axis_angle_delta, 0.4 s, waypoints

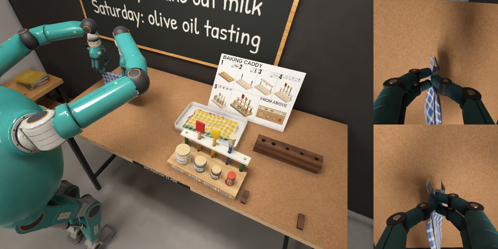R 566 -134 191, 3 0 -100, -100 -4 -3, 0, tips 0 -5 141, 12 8 144, -12 6 146. L 561 58 191, 3 0 -100, 100 3 3, 0, tips 0 1 141, 12 -15 146, -12 -14 146. Base. Camera -117 -846 828, 61 35 -71, 50 -87 0

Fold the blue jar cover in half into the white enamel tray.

right position: 0.0 -0.1 0.0; rotation: 0.97 0.18 -0.14 0.1; thumb: 0.0 1.8 -1.0; index: 0.0 -1.5 -0.7; middle: 0.0 -2.1 -1.1
left position: 0.0 -0.1 0.0; rotation: 1.00 -0.02 -0.08 0.1; thumb: 0.0 -1.7 -1.0; index: 0.0 1.9 -0.8; middle: 0.0 2.0 -0.9
base: 0.3 -2.0 0.0
